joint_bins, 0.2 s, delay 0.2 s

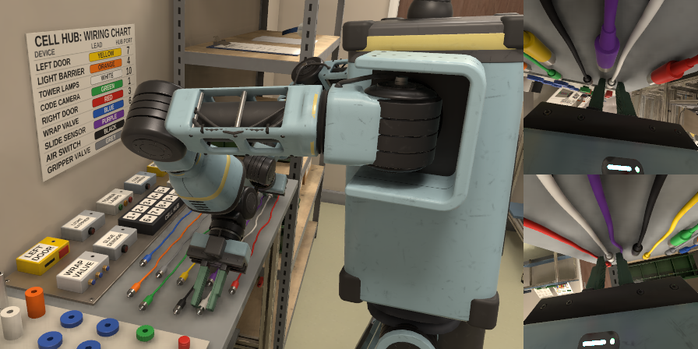R joints 88 26 -126 103 61 -104 -10, 372 -294 17, 11 -77 -63, 99 14 0, 20. L joints 93 11 -135 105 87 -96 16, 286 230 15, -10 76 -64, -99 -13 0, 20. Torso joints 520. Base. Camera -64 846 546, 35 -86 -36, -91 -40 6

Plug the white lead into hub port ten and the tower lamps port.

128 128 128 129 128 127 128 0 128 128 128 129 128 128 129 0 128 128 128 128
